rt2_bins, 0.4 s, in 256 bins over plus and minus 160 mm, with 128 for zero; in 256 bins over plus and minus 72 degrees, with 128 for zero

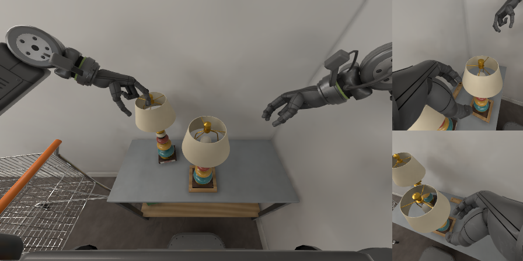R 398 -209 558, -29 59 -76, 94 1 -35, 34, tips 12 16 104, 20 63 106, 5 63 105, -8 34 55, -18 33 50. L 430 165 575, -32 -36 -88, -75 67 0, 47, tips 12 -9 105, 20 -69 105, 5 -69 105, -8 -34 55, -18 -32 50. Base. Head 0 48. Camera 132 -1 807, 67 0 -74, 0 -100 0

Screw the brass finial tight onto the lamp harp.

0 128 128 128 128 128 128 148 128 128 128 128 128 128 128 128 128 128 128 128 128 128 128 128 128 128 128 128 128 105 128 128 128 128 128 128 128 128 128 128 128 128 128 128 128 128 128 128 128 128
